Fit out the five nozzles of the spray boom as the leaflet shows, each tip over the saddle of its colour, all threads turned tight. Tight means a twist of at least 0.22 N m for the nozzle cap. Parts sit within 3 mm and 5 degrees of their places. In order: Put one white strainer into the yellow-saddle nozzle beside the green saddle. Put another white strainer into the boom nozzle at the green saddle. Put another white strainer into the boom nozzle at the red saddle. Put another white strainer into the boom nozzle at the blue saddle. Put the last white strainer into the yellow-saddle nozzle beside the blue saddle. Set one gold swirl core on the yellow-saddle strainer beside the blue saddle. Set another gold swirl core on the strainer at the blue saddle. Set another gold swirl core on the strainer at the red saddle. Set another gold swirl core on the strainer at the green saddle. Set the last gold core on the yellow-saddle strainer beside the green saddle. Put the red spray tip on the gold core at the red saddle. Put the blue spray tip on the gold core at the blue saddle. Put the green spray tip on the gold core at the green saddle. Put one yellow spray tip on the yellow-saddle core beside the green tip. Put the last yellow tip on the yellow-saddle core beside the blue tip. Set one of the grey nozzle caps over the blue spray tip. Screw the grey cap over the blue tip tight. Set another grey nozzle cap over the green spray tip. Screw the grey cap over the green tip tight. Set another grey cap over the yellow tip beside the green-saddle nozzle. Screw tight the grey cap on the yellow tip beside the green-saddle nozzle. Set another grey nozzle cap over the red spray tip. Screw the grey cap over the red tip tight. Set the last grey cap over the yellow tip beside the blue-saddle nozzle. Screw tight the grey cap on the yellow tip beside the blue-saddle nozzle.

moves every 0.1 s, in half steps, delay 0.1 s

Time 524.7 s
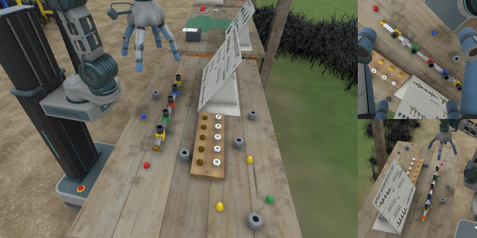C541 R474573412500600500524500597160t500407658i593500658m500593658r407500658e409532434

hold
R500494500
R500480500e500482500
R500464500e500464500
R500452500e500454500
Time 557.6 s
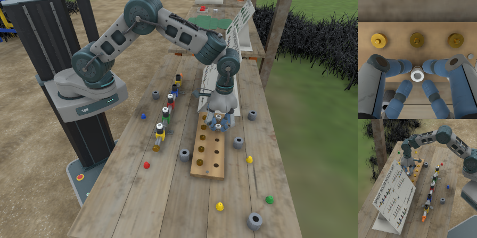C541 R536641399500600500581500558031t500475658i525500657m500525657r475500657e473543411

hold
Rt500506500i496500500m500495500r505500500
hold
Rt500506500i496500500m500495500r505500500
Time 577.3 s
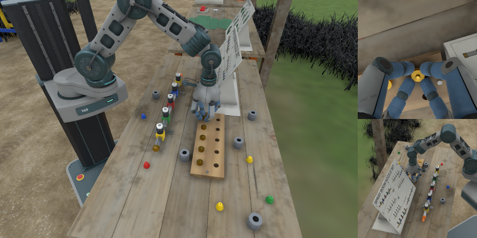C541 R524643416499600500595501532019t500482658i518500658m500521657r481500658e467535420

Rt500508495i486500493m500485493r514500493
Rt500517490i473500484m500472484r528500484
Rt500523485i464500475m500465476r535500475
R500504500m500466477r534500476
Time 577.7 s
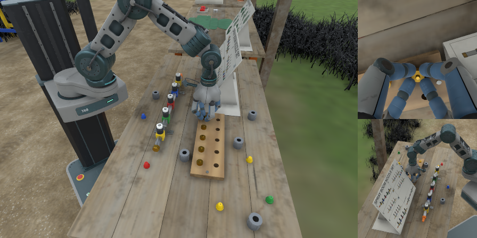C541 R524644416500600500595500532015t500484656i517500657m500518656r483500657e467535420

R500494500t500521487i466500476m500467478r533500477
R500484500t500515491i475500482m500476484r524500483
R500464500i474500482m500475483r525500483
R496440501t500516490i473500480m500474482r526500481
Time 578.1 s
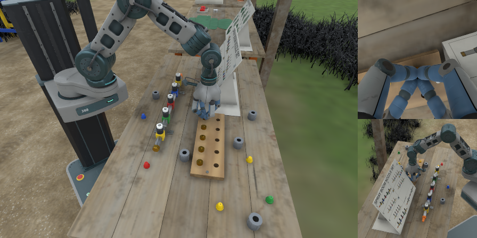C541 R524641416500600500595500532004t500489654i511500654m500512654r488500654e465533420

R489420502
R477406508
R453408517
R431424526
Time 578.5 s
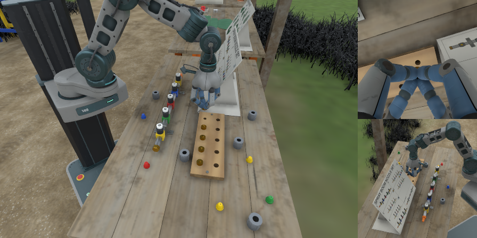C541 R521624417501600500595500532004t500489654i511500654m500512654r488500654e454525421

R415454539
R411480554e419470525
R423494576
R442498593
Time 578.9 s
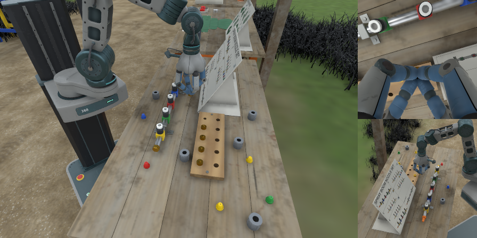C541 R504616426501600500595499532004t500489654i511500654m500512654r488500654e437519426

R462500605
R474502610
R483502613
R488500613
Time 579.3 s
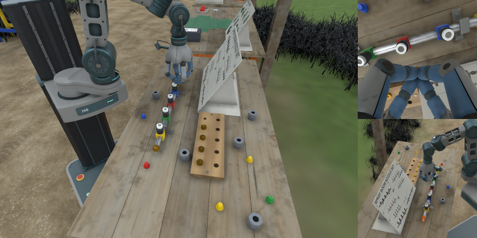C541 R496616448500600500595500532004t500489654i511500654m500512654r488500654e434518434

R494500613
R497500613
R500500610
R503500602
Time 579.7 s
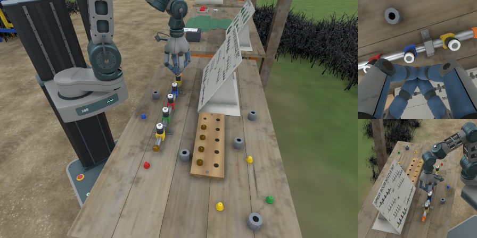C541 R495616471500600500595500532004t500489654i511500654m500512654r488500654e438518445

R502500581
R503500555
R501500527
hold
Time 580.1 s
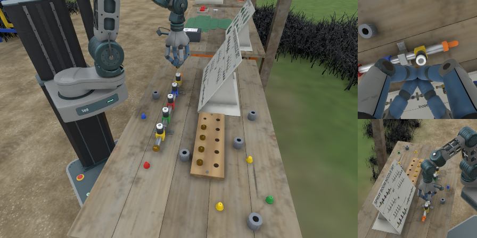C541 R495616486500600500595500532004t500489654i511500654m500512654r488500654e440519451

hold
hold
R499518499
R499538499
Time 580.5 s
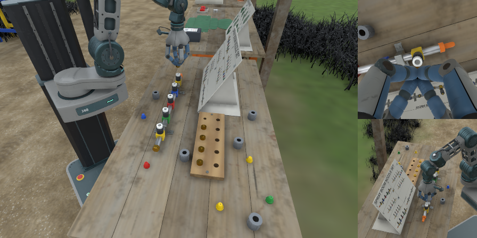C541 R495616487500600500595500532004t500489654i511500654m500512654r488500654e441519452

R500546500
R500540500
R497530500
R499520499
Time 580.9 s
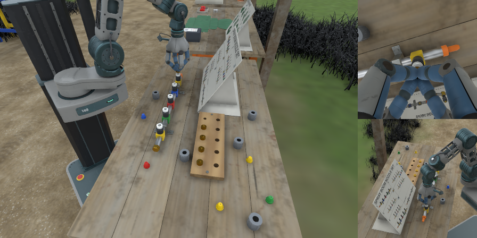C541 R495625487500600500595500532004t500489654i511500654m500512654r488500654e444521454

R500510500
hold
R500506500
hold
hold
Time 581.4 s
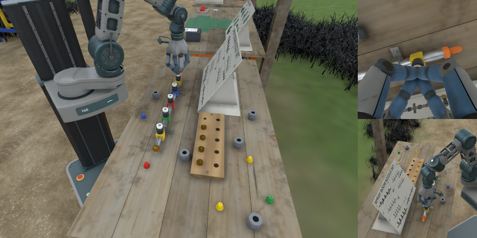C541 R495626487500600500595500532004t500489654i511500654m500512654r488500654e445521454

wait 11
Rt500510494i481500487m500482488r518500488
Rt500497500i499500498m500499498r501500498
Rt500487503i512500503m500512503r488500503
Rt500485504i515500504m500515504r486500504
Rt500487504i517500505r484500505
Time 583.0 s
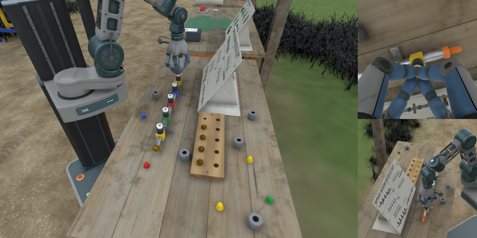C541 R495627487500600500595500532022t500478656i518500655m500520655r481500655e445521454

Rt500496502i512500503m500507502r491500503
Ri503500501m500502501r498500501
R499496499t500501500i499500500r501500500
R500480500
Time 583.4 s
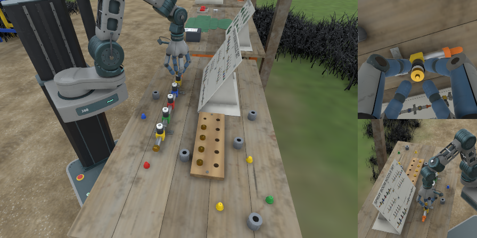C541 R495627487500600500595500532033t500474658i527500658m500526658r473500658e445521454

R500462494
R505452468500496500500i499500500
R510456435500494500500
R515476408500492500500
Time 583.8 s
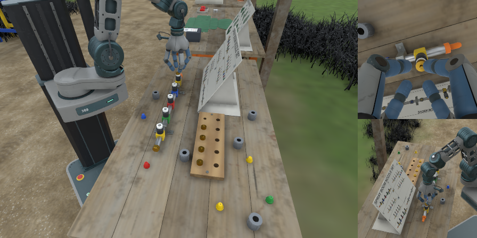C541 R496618481500600500594500534033t500474658i526500658m500526658r474500658e441519449

R516496394500490500500
R516506389500490500500
R516508386500490500500
R516506386500490500500
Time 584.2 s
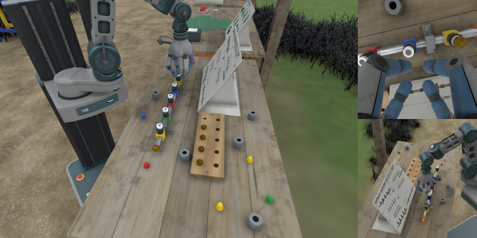C541 R500618458500600501591500541033t500474658i526500658m500526658r474500658e439519437

R517508387499490501500
R517508387497490500500
R517508387499490499500
R517508387500492500500
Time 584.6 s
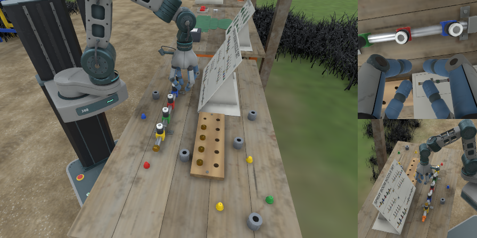C541 R503620435500600500588500548033t500474658i526500658m500526658r474500658e441519427

R520510387500492500500
R530516392500490500500
R538520398499490499500
R552528410499492499500
